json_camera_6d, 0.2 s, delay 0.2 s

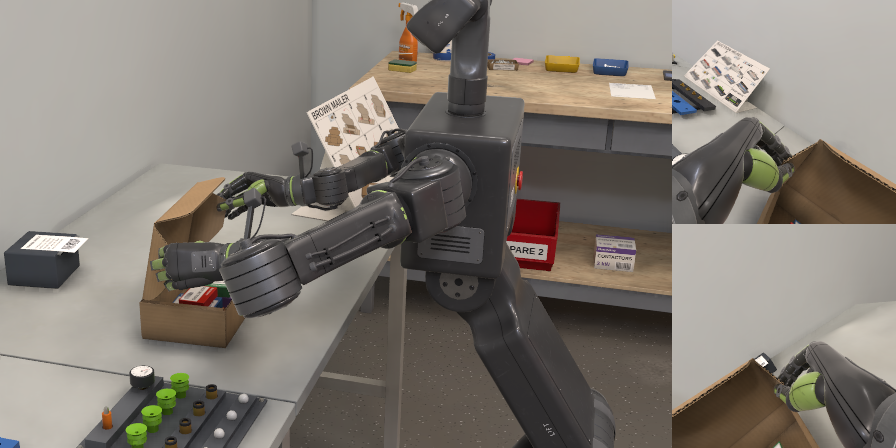R -229 -38 1951, -84 49 -23, -48 -47 74, 0, tips 16 42 123, 18 55 124, 5 54 124, -12 50 120, -27 53 109. L -295 59 1699, -55 8 83, 83 -3 55, 0, tips 15 -37 123, 20 -50 125, 4 -49 124, -13 -47 122, -27 -49 110. Base. Camera 1704, 1 -93 -36
{"right": {"position": [-0.229, -0.038, 1.951], "rotation": [-0.259, -0.732, -0.630, -0.476, -0.470, 0.743], "gripper": 0.000, "thumb": [0.016, 0.042, 0.123], "index": [0.018, 0.055, 0.124], "middle": [0.005, 0.054, 0.124], "ring": [-0.012, 0.050, 0.120], "little": [-0.027, 0.053, 0.109]}, "left": {"position": [-0.295, 0.059, 1.699], "rotation": [-0.068, -0.996, 0.057, 0.834, -0.025, 0.551], "gripper": 0.000, "thumb": [0.015, -0.037, 0.123], "index": [0.020, -0.050, 0.125], "middle": [0.004, -0.049, 0.124], "ring": [-0.013, -0.047, 0.122], "little": [-0.027, -0.049, 0.110]}, "base": [0.000, 0.000, 0.000]}

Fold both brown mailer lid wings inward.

{"right": {"position": [-0.228, -0.032, 1.939], "rotation": [-0.296, -0.779, -0.553, -0.326, -0.461, 0.825], "gripper": 0.000, "thumb": [0.017, 0.068, 0.110], "index": [0.020, 0.040, 0.118], "middle": [0.005, 0.046, 0.120], "ring": [-0.012, 0.049, 0.120], "little": [-0.027, 0.053, 0.109]}, "left": {"position": [-0.291, 0.055, 1.708], "rotation": [-0.134, -0.991, -0.003, 0.746, -0.103, 0.658], "gripper": 0.000, "thumb": [0.017, -0.064, 0.111], "index": [0.019, -0.030, 0.115], "middle": [0.005, -0.043, 0.121], "ring": [-0.012, -0.043, 0.120], "little": [-0.027, -0.049, 0.110]}, "base": [0.000, 0.000, 0.000]}
